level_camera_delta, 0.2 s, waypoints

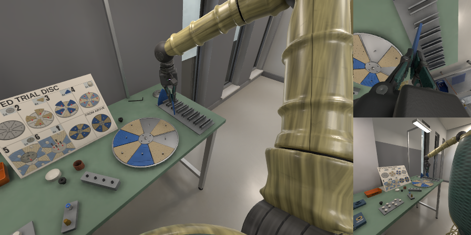R -24 465 700, 11 99 4, 99 -11 8, 6. Base. Head -31 41. Camera 611, 0 65 76, 100 0 0

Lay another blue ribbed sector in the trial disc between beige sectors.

R498501471499462495494 B500500500
